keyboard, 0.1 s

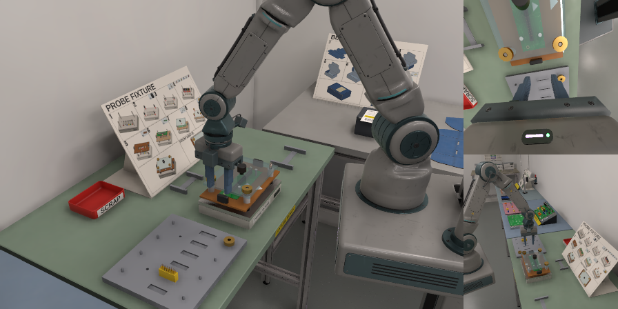R -31 589 906, 0 100 0, 83 -1 -56, 42. Base. Camera 725, 0 48 88, 100 0 0

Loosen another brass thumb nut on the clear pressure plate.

> a4 r3 w16 e12
